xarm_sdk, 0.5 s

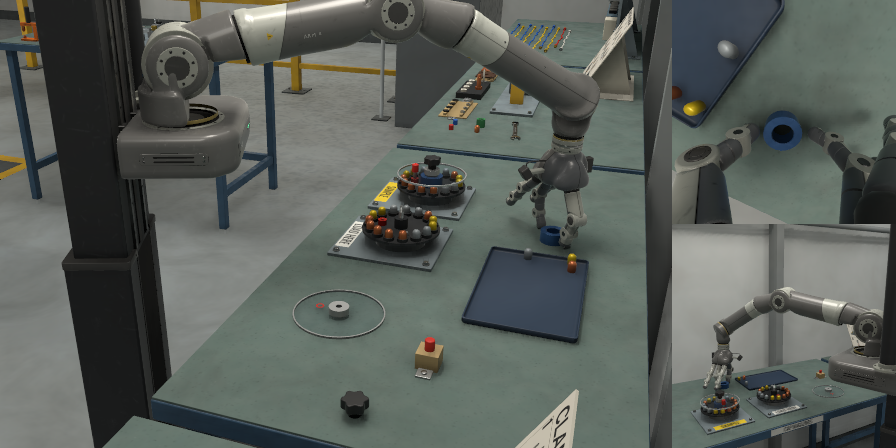R 791 88 29, -2 5 -100, -29 95 5, 66, tips 0 -45 176, 30 124 157, 0 44 178, -30 125 157. Base. Camera 316 -1314 666, 1 91 -41, 100 -2 0
arm.set_servo_cartesian([790.6, 88.2, 29.4, 177.2, -0.1, -162.9])
arm.set_gripper_position(366)
arm.move_thumb(0.0, -45.4, 175.9)
arm.move_index(30.3, 124.3, 156.8)
arm.move_middle(0.0, 43.5, 178.2)
arm.move_ring(-30.3, 124.6, 157.0)
base.move(0.0, 0.0, 0.0)

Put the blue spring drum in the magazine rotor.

arm.set_servo_cartesian([790.6, 88.2, 29.5, 177.2, -0.1, -162.9])
arm.set_gripper_position(195)
arm.move_thumb(0.0, -29.4, 174.1)
arm.move_index(30.3, 121.3, 159.8)
arm.move_middle(0.0, 22.5, 175.4)
arm.move_ring(-30.3, 120.6, 161.0)
